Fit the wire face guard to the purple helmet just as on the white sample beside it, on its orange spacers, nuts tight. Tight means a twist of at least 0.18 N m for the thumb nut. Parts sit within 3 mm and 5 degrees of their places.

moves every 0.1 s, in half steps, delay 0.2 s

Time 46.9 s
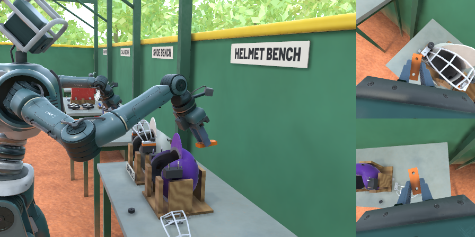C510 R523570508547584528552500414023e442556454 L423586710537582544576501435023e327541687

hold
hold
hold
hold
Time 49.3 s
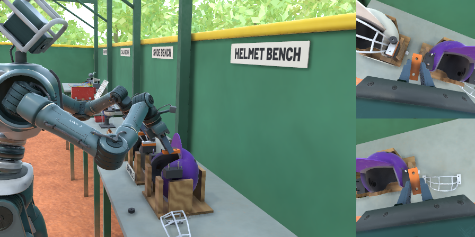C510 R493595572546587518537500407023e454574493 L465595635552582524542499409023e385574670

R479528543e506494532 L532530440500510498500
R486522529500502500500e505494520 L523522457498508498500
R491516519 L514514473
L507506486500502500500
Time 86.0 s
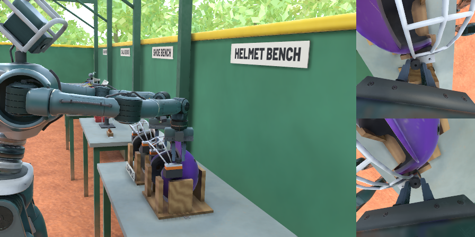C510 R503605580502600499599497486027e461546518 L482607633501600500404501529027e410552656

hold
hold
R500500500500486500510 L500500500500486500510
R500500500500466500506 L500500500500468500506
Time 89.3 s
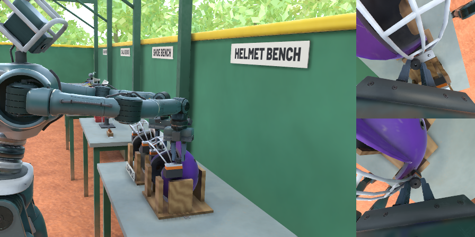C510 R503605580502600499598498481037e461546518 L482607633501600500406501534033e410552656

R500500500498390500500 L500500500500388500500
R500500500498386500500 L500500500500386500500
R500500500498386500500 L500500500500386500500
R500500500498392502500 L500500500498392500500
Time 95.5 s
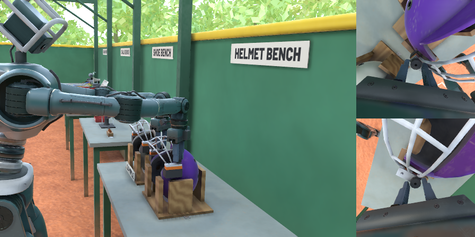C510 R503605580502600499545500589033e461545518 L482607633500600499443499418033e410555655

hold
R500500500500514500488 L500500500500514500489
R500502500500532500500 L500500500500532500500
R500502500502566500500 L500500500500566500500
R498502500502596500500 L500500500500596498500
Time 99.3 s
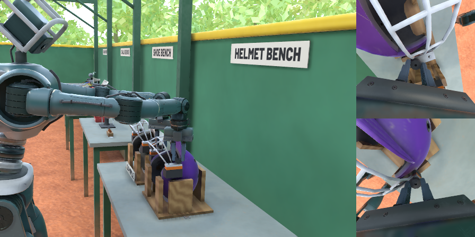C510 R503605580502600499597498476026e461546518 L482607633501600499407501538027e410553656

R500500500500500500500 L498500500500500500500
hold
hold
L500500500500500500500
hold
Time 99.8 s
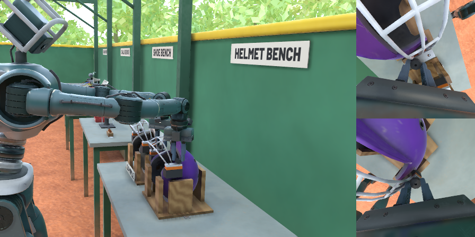C510 R503605580502600499597498474026e461546518 L482607633500600499408501540027e410553656

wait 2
R500500500500486500510 L498500500500484500510
R500500500500468500508 L498500500500466502506
R500500500500434500500 L498500500500434502500
R500498500498404500500 L500500500500404500500
R500500500498390500500 L500500500500388500500
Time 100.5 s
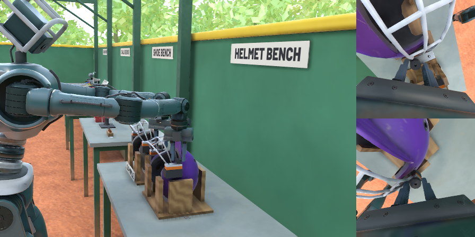C510 R503605580502600500599498490034e461546518 L482607633500600499403500524037e410553655

R498500500498388500500 L500500500500386500500
R500500500498386500500 L500500500500386500500
R500500500498392500500 L500500500500394500500
R500500500498430502500 L500500500498432500500
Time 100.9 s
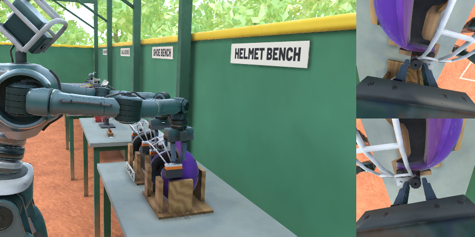C510 R503605580503600499577498563034e461545517 L482607633500600499415500448033e410554655

L500500500498472500500
R500500500500496500500
hold
R500500500
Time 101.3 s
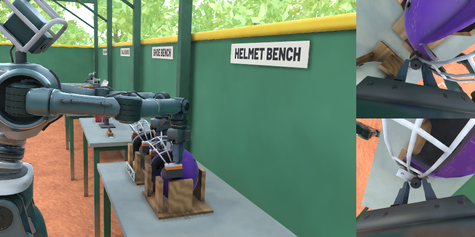C510 R503605580502600499546500589034e461545518 L482607633500600498443499418033e410555655

R500500500500502500488 L500500500500504500489
R500500500500514500500 L500500500500514500500
R500500500500532500500 L500500500502532500500
R500500500502566500500 L500500500502564500500
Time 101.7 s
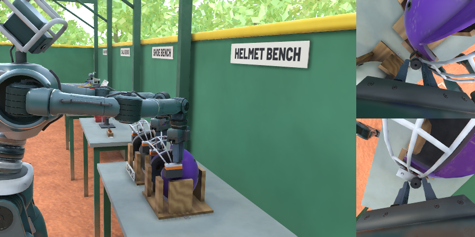C510 R503605580502600499547500588028e461545518 L482607633500600498441499419028e410554655

R500500500502596500500 L500500500500594500500
R500500500502610500493 L500500500500610500493
R500498502502614500500 L498500500500614500504
R500500500502614500504 L498500500500616500500
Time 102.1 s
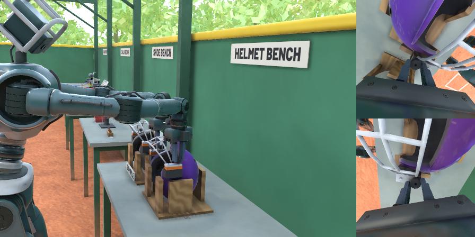C510 R503605580502600499585498553027e461546518 L482607633500600499409500459027e410553655

R500500500502606500500 L498498500500608500500
R498500500500568500500 L498498500500570500500
R498500500500528500500
hold
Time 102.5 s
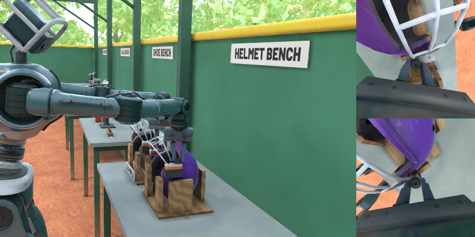C510 R503605580502600499598498479027e461546518 L482607633501600499406501535027e410552656

hold
R500498500
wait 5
R498498500
hold
hold
R498498500500486500510 L498498500500486502510
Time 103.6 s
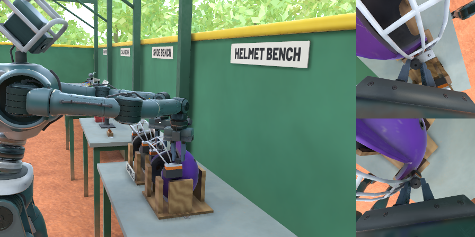C510 R503605580502600499597498474027e461546518 L482607633501600499408501540027e410552656

R498498500500468500506 L498498500500468502506
R500498500500436500500 L498498500500434502500
R502500500498404500500 L500502500500404500500
R502500500498390500500 L500502500500388500500e498514498
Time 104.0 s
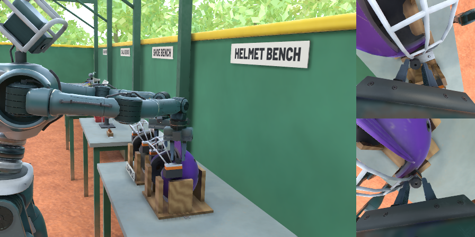C510 R503605581503600500600497498033e461546517 L482607633500600499401500516033e410552656

R500500500498386502500 L500500500500386500500
R498500498498386502500 L500500500500386502500
R498500500498394500500 L500500500500394500500
R500500500498430500500 L500500500500430500500
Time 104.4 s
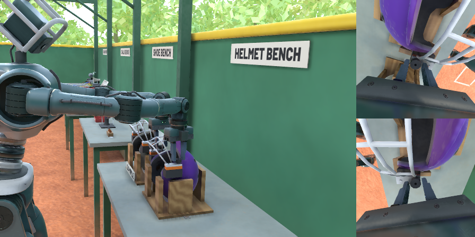C510 R503605580502600499571499571033e461545518 L482607633500600499420499440033e410554655

R500500500500472500500
L500500500500496500500
hold
hold
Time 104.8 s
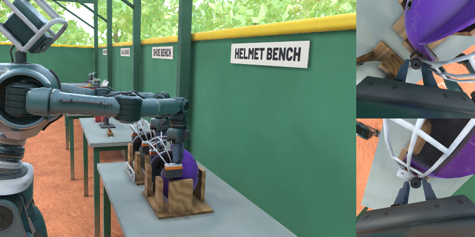C510 R503605580502600500545499589033e461545517 L482607633500600499442499418033e410555655

hold
R502502500
hold
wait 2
R500502502500514500488 L500500500500514500489
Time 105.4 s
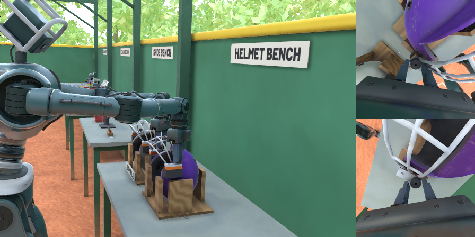C510 R503605580502600500546499589033e461545518 L482607633500600499442499418033e410555655

R500502502500532500500 L500500500500532500500
R500502500500566500500 L500500500500564500500
R500500500502596500500 L500500500500596500500
R500500500502610500500 L500500500500610500500
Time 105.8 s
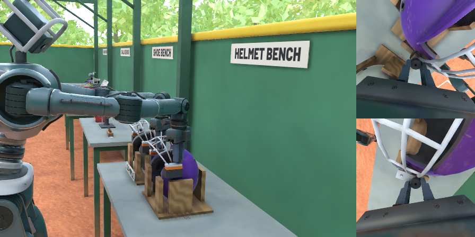C510 R503606581502600499566499575027e461545518 L482607633500600499424499435026e410554655

R500500500502614500493 L500500500500614500496
R500500500502614500504 L500500500500614500500
R500500500502608500500 L498500498500608500500
R500500500500568500500 L498500498500568500500
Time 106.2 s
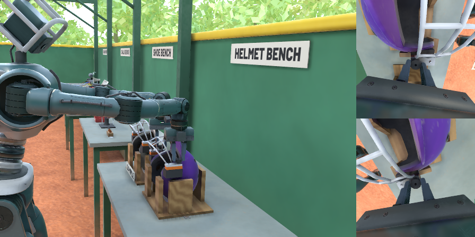C510 R503606581502600500600498504027e461546518 L482607633500600499400501510025e410552656

R500500500500526500500 L498500500500526502500
hold
hold
hold
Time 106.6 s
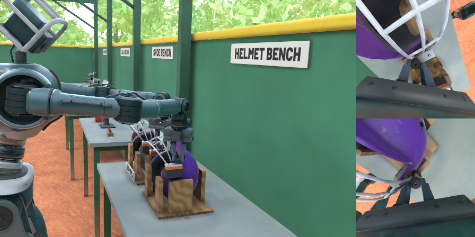C510 R503606581502600500597498474027e461546518 L482607633500600499408501540025e410552656

L498500500500500500500
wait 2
R498500500500486500510 L498500500500486502510
R498500500500468500506 L498500500500466502507
R500500500498434500500 L498500500500432500500
R500500500498404500500 L500500500500404500500
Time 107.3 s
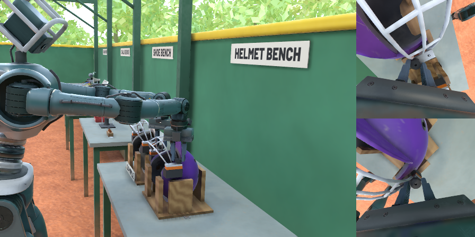C510 R503606581502600500599498484033e461546518 L482607633500600499405500530035e410552656

R500500500498390500500 L500500500500390500500
R500500500498386500500 L500500498500386500500
R500500500498386500500 L500500500500384500500e500514496
R500500500498394502500 L500500500500392502500
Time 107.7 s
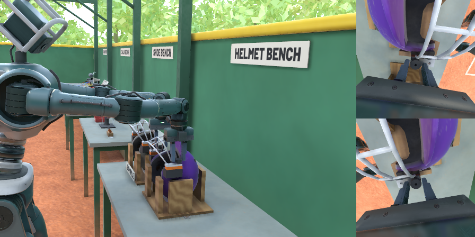C510 R503606580503600499583498555033e461546518 L482607633500600499410500457032e410553656

R500500500500430502500 L500502500500432502500
R500500500500472500500 L500500500500474500500
R500500500
hold
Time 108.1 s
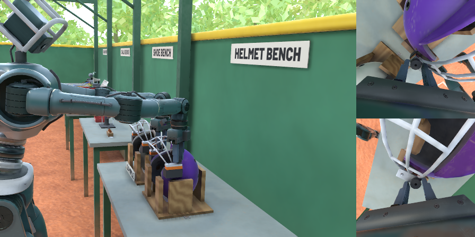C510 R503606580502600500545499589033e461545518 L482607633500600499443499418032e410555655

R500500500500504500489 L500500500500504500489
R500500500500514500500 L500500500500514500500
R500500500500532500500 L500500500500532500500
R500500500502566500500 L500500500500566500500
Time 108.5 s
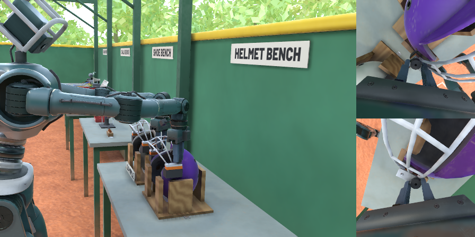C510 R503606581502600499549499587026e461545518 L482607633500600499439499420027e410555655

R500500500502596500500 L500500500500596500500
R500500500502610500495 L500500500500610500493
R500500500502614500500 L500500500500614500504
R500500500502614500500 L500500500500614500500
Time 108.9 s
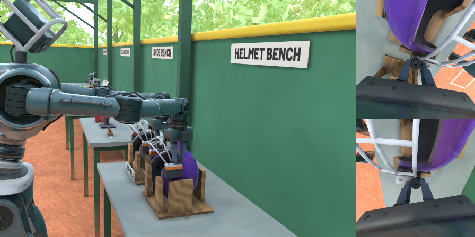C510 R503606581502600499590498544026e461546518 L482607633500600499405500469027e410553655

R500500500502606500500 L498500500500606500500
R500500500500568500500 L498500500500568500500
R498500500500528500500 L498500500500528502500
hold
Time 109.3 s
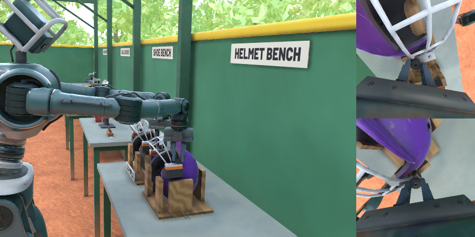C510 R503606581502600499597498476026e461546518 L482607633501600499407501537027e410552656

hold
hold
hold
R500500500500486500510 L498500500500486500510
R500500500500468500508 L498500500500466500506
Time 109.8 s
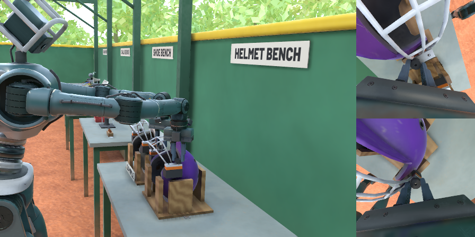C510 R503606580502600499596498474026e461546518 L482607633500600499408501540027e410552656

R500500500498434500500 L498500500500432500500
R500500500498404500500 L500500500500404502500
R500500500498388502500 L500500500500390502500
R500500500498386502500 L500500500500386500500
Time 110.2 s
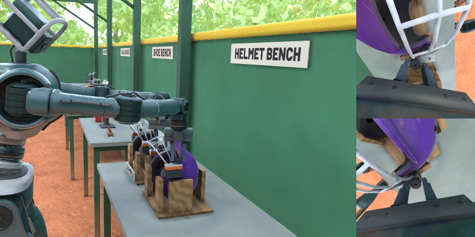C510 R503606581503600499598498517034e461546518 L482607633500600499400500497033e410553656

R500500500498386500500 L500500500500384500500
R500500500498394500500 L500500500500392500500
R500500500500432500500 L500500498500432500500e500512496
R500498500500474500500 L500500500500474500500
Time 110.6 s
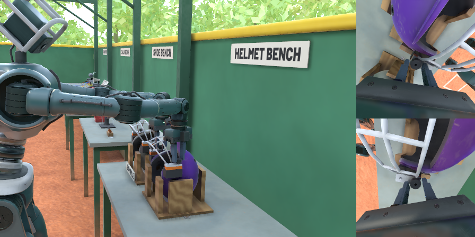C510 R503606581503600499556499583034e461545518 L482607633500600499434499425033e410554655

hold
R500500500500500500500 L500500500
R500502500500502500488 L500500500500504500489
R500500500500514500500 L500500500500514500500
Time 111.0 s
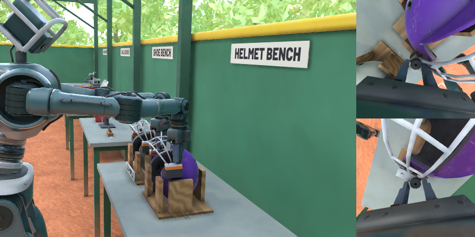C510 R503606581503600499546499589034e461545518 L482607633500600499443499418033e410555655

R500500500500532500500 L500500500500532500500
R500500500502564500500 L500500500500566500500
R500500500502594500493 L500500500500596500500
R500500500502612500504 L500500500500610500493
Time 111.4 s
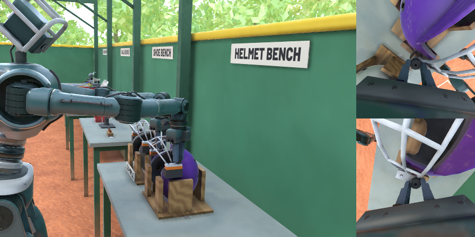C510 R503606580503600499566499575027e461546518 L482607633500600499424499435027e410554655

R500500500502614500500 L500500500500614500504
R500500500502614500500 L498500500500614500500
R500500500502606500500 L498500498500606500500
R500500500500570500500 L498500498500568500500
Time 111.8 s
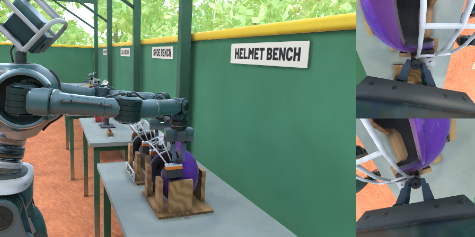C510 R503606581503600500600498505027e461546518 L482607633500600499400501510027e410553656

R498500500500528500500 L498500498500528502500
hold
hold
hold
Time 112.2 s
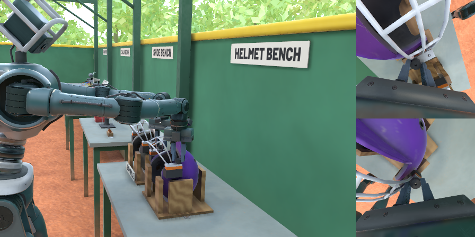C510 R503606580502600499596497474027e461546518 L482607633500600499408501540027e410552656

hold
R500498500500486500510 L498500500500486500510
R500498500500468500506 L498500500500466500506
R500500500500434500500 L498500500500434502500
R500502500498404502500 L500500500500404502500
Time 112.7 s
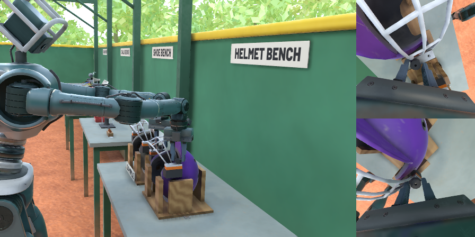C510 R503605581503600499599497484037e461546518 L482607633500600499404501530036e410552656

R500500500498390502500 L500500500500388500500
R500500500498386500500 L500500500500386500500
R500500500498386500500 L500500500500386500500
R500500500498392500500 L500500500498394500500
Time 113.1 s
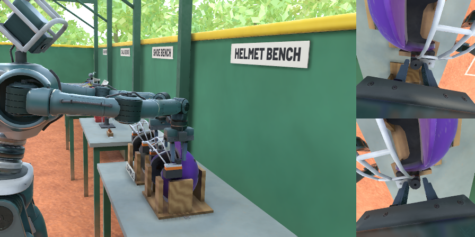C510 R503606581502600499583498555033e461546518 L482607633500600499410500457033e410553656

R500500500500432500500 L500500500498432500500
R500500500500474500500
hold
L500500500502500500500
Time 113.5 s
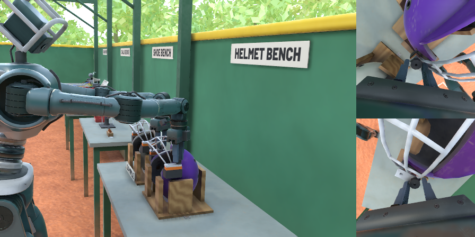C510 R503606581503600500545499589033e461545518 L482607633500600498442499418033e410554656

hold
L500500500500500500500
R500500500500502500489 L500500500500502500489
R500500498500514500500 L500500500500514500500
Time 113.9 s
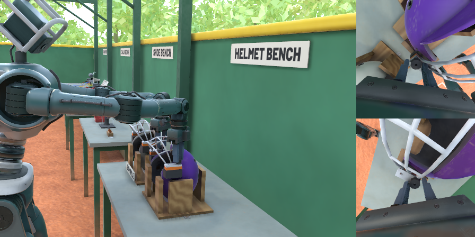C510 R503606581502600499546499589033e461545518 L482607633500600499442499418033e410554655

R500502498500532500500 L500500498500532500500
R500502498502564500500 L500500498500566500500
R500500498502594500493 L500500498500596500500
R500500498502612500504 L500500500500610500495
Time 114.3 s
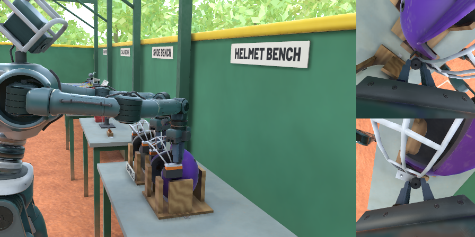C510 R503606580502600500566499575027e461546518 L482607633500600499424500435026e410553655

R500500500502614500500 L500502500500612500500e500502500
R500500500502614500500 L498502500500614500500
R500500500502608500500 L498500500500608500500
R500500500500568500500 L498500500500568502500
